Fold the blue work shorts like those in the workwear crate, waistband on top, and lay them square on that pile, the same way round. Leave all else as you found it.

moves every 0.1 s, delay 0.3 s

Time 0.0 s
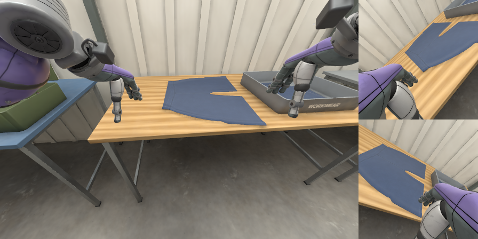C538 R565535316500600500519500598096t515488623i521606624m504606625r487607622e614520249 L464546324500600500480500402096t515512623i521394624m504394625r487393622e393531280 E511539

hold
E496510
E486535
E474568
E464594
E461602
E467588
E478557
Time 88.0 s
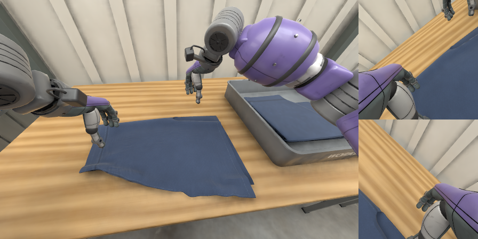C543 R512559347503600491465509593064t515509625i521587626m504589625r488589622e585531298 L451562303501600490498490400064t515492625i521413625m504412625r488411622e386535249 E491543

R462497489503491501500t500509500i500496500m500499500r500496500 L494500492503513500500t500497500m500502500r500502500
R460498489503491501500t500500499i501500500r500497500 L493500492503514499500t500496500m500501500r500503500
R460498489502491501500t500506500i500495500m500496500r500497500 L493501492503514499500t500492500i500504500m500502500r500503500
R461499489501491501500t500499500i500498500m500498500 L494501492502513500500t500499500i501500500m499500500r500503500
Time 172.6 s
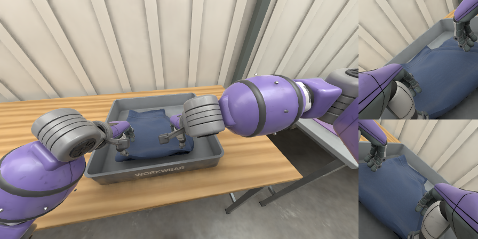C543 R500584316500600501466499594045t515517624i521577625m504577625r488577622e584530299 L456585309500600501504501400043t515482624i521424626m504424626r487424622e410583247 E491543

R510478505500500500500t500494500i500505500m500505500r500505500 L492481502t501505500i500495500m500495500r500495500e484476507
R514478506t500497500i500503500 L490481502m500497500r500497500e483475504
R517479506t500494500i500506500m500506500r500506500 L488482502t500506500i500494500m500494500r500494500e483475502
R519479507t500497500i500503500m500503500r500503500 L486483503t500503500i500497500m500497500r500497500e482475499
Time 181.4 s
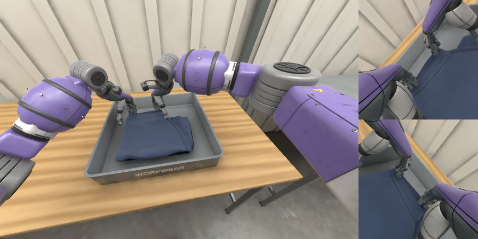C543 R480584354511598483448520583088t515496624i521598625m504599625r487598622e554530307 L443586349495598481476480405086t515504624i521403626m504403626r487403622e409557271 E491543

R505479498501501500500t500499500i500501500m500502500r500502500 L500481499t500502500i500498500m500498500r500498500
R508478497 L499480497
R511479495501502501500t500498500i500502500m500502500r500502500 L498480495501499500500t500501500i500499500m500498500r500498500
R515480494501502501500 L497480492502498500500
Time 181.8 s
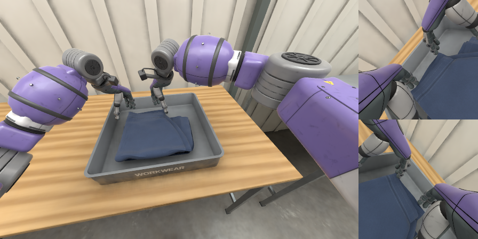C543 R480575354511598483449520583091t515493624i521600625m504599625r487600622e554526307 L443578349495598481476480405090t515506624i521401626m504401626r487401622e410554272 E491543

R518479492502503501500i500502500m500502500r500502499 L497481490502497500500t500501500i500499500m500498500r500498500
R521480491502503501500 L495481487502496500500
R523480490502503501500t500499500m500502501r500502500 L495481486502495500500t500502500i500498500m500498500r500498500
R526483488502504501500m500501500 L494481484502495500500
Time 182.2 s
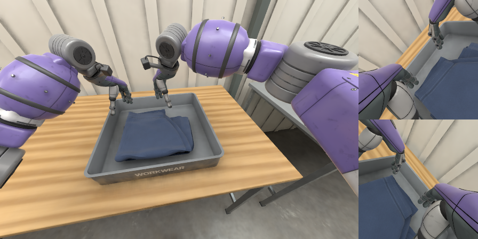C543 R485566352509598485451518585095t515491624i521602625m504601625r487602622e560521306 L442570346496598482478482404093t515507624i521399626m504399626r487399622e408551273 E491543

R528483487503505501500t500498500i499501500m500501500r500501500 L494482482503495500500t500502500r501498500
R529486487503504501500m500501500 L493484481503495499500
R531487487503504501500i500501500m500502500r500501500 L493485480503495499500i500497499m500498500
R532488486503505501500i500501500 L492487479503494500500t500501500r500499500e485496486
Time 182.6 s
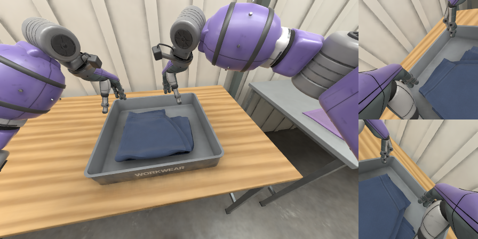C543 R495559348506599488455513588096t515491624i522603625m504603625r487604622e571518304 L440562340497599486485485402096t515509624i521399626m504397626r487397622e404549270 E491543

R532489486503505502500t501499500r500501500 L493487479504494500500t500502500i500496499e485495485
R530492486502504501500 L493488480504494500500r500499500e484492484
R530494487502504501500i500501500m500501500r500501500 L493489480503494499500m500499499r500499500e483490483
R528495488502504501500 L493491482503495499500e486490485
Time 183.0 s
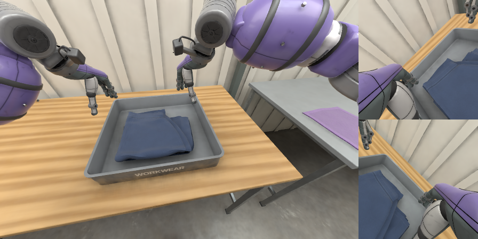C543 R508553342504600493461508592096t515489623i521604625m504605625r487605622e584516298 L437556332498600491493491401096t515510623i521398625m504396626r488395622e399549265 E491543

R528496488503504501500t500499500i500501500 L494492482503495500500t501501500i500499500m500498500r500499500
R524497489502504501500 L495493484502496500500m500499500
R521498491502503501500 L495495486502496500500
R513499495501502501500 L497497492
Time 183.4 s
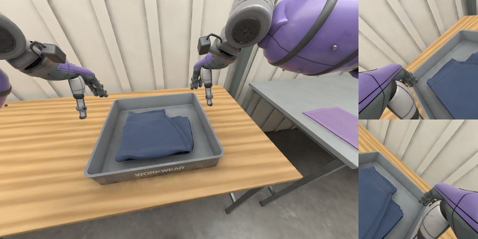C543 R520550337501600497466503594096t515488623i521604625m504606625r487606622e596516291 L435552324499600496500496400096t515512623i521395624m504395625r488394622e392545258 E491543

hold
hold
hold
hold
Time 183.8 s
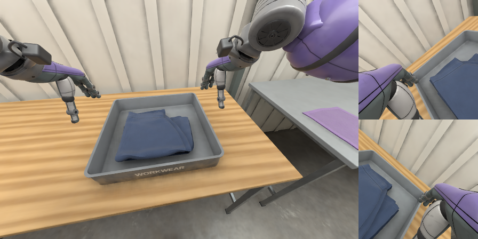C543 R527550334500600500470500595096t515488623i521606624m504606625r487606622e604517285 L433550319499600499505499400096t515512623i521396625m504394625r488393622e389544254 E491543

hold
hold
hold
hold
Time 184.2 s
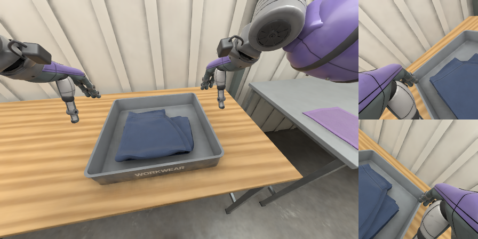C543 R527550334500600499470501595096t515488623i521606624m504606625r487606622e604517284 L433550319499600499505499400096t515513623i521396625m504394625r488393622e389544254 E491543

hold
hold
hold
hold
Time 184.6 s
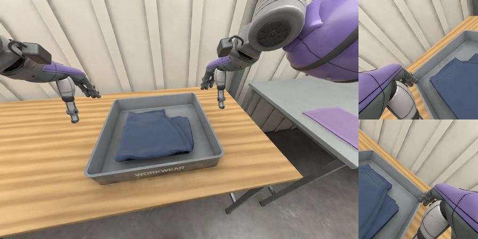C543 R527550334500600499470501595096t515488623i521606624m504606625r487606622e604517284 L433550319499600499505499400096t515513623i521396625m504394625r488393622e389544254 E491543

hold
hold
hold
hold
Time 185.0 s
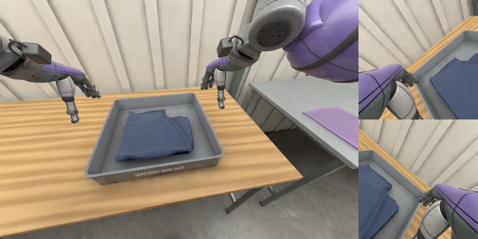C543 R527550334500600499470501595096t515488623i521606624m504606625r487606622e604517284 L433550319499600499505499400096t515513623i521396625m504394625r488393622e389544254 E491543

done
